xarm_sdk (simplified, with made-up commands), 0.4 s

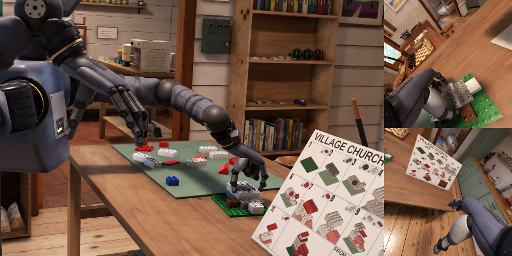R 331 -501 1108, 0 0 -100, 100 0 0, 96, tips 15 -12 123, 21 106 124, 4 106 125, -13 107 122, -28 104 102. L 634 77 853, 0 -1 -100, -95 -32 0, 44, tips 14 -6 124, 13 -86 125, 6 -45 63, -10 -43 56, -22 -42 51. Base. Camera 485 -1348 1295, -1 98 -19, 100 2 5
right.set_servo_cartesian([330.7, -500.6, 1108.5, -180.0, 0.0, 90.0])
right.set_gripper_position(850)
right.move_thumb(15.0, -12.1, 123.1)
right.move_index(21.1, 105.7, 124.2)
right.move_middle(4.0, 106.3, 125.3)
right.move_ring(-12.5, 106.7, 121.6)
right.move_little(-28.1, 104.4, 102.2)
left.set_servo_cartesian([634.2, 76.9, 852.7, 179.8, -0.3, -71.4])
left.set_gripper_position(392)
left.move_thumb(14.1, -6.1, 124.1)
left.move_index(13.2, -85.5, 124.5)
left.move_middle(6.2, -45.4, 62.6)
left.move_ring(-9.9, -42.9, 55.9)
left.move_little(-21.8, -41.8, 50.7)
base.move(0.0, 0.0, 0.0)

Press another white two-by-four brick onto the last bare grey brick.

right.set_servo_cartesian([330.5, -500.5, 1108.5, -180.0, 0.0, 90.0])
left.set_servo_cartesian([663.2, 145.9, 879.7, 179.9, -0.2, -69.6])
left.set_gripper_position(530)
left.move_thumb(14.7, 3.8, 123.8)
left.move_index(15.3, -96.7, 125.7)
left.move_middle(6.2, -44.1, 72.6)
left.move_ring(-9.8, -40.4, 63.6)
left.move_little(-21.9, -40.3, 56.3)
base.move(-0.1, 0.0, 0.0)
